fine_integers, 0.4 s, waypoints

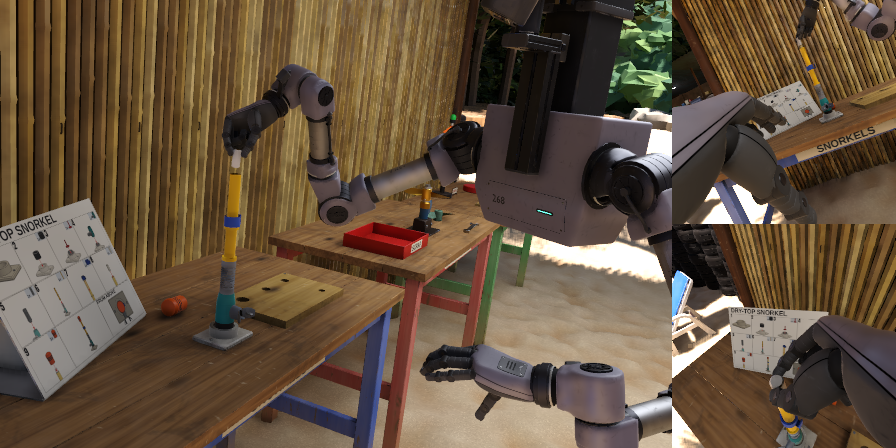R 560 -370 422, 35 54 -76, 75 -65 -12, 4, tips 14 32 124, 21 57 126, 5 45 62, -12 43 55, -28 40 50. L 389 182 121, 17 -64 -75, -52 59 -62, 96, tips 15 12 123, 26 -105 124, 5 -106 125, -16 -106 122, -40 -102 103. Base. Camera 1113 832 587, -55 -80 -22, -83 54 11
55952,-36984,42190,-24249,-10364,-7980,435,1428,3191,12399,2134,5734,12553,500,4519,6229,-1176,4261,5533,-2772,4000,5046,38941,18186,12122,8818,-27699,11048,9600,1503,1198,12309,2592,-10543,12444,500,-10619,12530,-1612,-10639,12166,-3973,-10203,10318,0,0,0

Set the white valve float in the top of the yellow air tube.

55955,-37096,41941,-24201,-10325,-7973,0,1693,4593,12008,2033,4230,11956,500,4522,6221,-1165,4266,5526,-2751,4008,5040,38969,18178,12131,8818,-27701,11052,9600,1500,1195,12310,2591,-10540,12445,500,-10616,12531,-1612,-10639,12166,-3972,-10202,10319,-2,-1,1
